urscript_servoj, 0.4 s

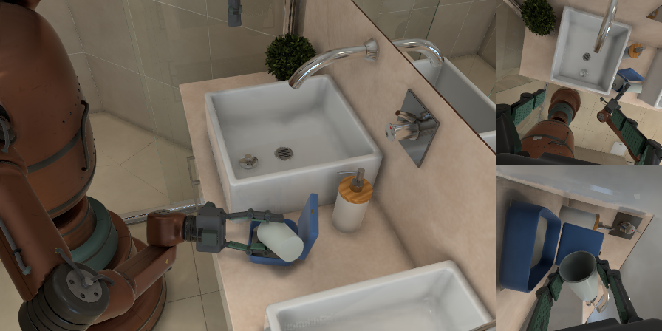R joints 42 74 -90 112 -43 -84 -167, 609 -414 943, 95 -31 0, 15 46 87, 65. L joints 141 18 -102 44 144 -103 53, 582 -89 1341, 0 0 -100, 0 -100 0, 138. Torso joints 396. Camera 426 -911 1749, 16 66 -73, 97 -24 0
servoj([0.7410, 1.2873, -1.5714, 1.9598, -0.7478, -1.4598, -2.9205]) # right
rq_move(134) # right
servoj([2.4586, 0.3077, -1.7830, 0.7609, 2.5130, -1.7930, 0.9247]) # left
rq_move(0) # left
set_torso([0.396])

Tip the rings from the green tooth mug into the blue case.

servoj([0.7352, 1.2870, -1.6108, 1.8640, -0.9182, -1.4543, -2.9159]) # right
rq_move(153) # right
servoj([2.4588, 0.3087, -1.7831, 0.7626, 2.5133, -1.7924, 0.9250]) # left
